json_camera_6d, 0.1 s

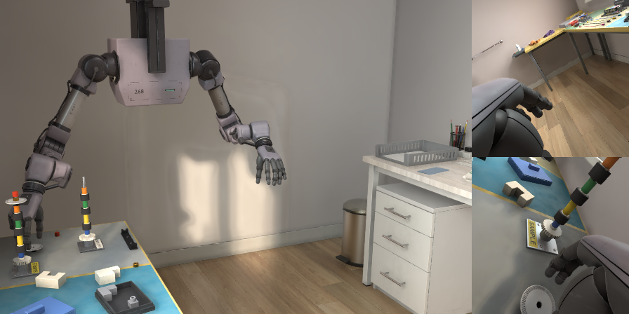R -599 244 1539, 0 97 23, -12 23 -97, 65, tips 15 7 125, 24 87 126, 5 87 125, -11 40 66, -27 38 59. L 106 89 1922, -7 100 -4, -38 1 93, 96, tips 15 12 123, 26 -105 124, 5 -106 125, -16 -106 122, -40 -102 103. Base. Camera 1379, 0 -97 -22
{"right": {"position": [-0.599, 0.244, 1.539], "rotation": [0.992, 0.028, -0.120, -0.123, 0.230, -0.965], "gripper": 0.065, "thumb": [0.015, 0.007, 0.125], "index": [0.024, 0.087, 0.126], "middle": [0.005, 0.087, 0.125], "ring": [-0.011, 0.040, 0.066], "little": [-0.027, 0.038, 0.059]}, "left": {"position": [0.106, 0.089, 1.922], "rotation": [-0.925, -0.078, -0.373, -0.375, 0.013, 0.927], "gripper": 0.096, "thumb": [0.015, 0.012, 0.123], "index": [0.026, -0.105, 0.124], "middle": [0.005, -0.106, 0.125], "ring": [-0.016, -0.106, 0.122], "little": [-0.040, -0.102, 0.103]}, "base": [0.000, 0.000, 0.000]}

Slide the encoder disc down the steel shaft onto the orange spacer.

{"right": {"position": [-0.599, 0.255, 1.541], "rotation": [0.992, 0.028, -0.121, -0.124, 0.229, -0.966], "gripper": 0.065, "thumb": [0.015, 0.007, 0.125], "index": [0.024, 0.086, 0.126], "middle": [0.005, 0.086, 0.125], "ring": [-0.011, 0.040, 0.066], "little": [-0.027, 0.037, 0.059]}, "left": {"position": [0.106, 0.089, 1.922], "rotation": [-0.925, -0.078, -0.373, -0.375, 0.013, 0.927], "gripper": 0.096, "thumb": [0.015, 0.012, 0.123], "index": [0.026, -0.105, 0.124], "middle": [0.005, -0.106, 0.125], "ring": [-0.016, -0.106, 0.122], "little": [-0.040, -0.102, 0.103]}, "base": [0.000, 0.000, 0.000]}
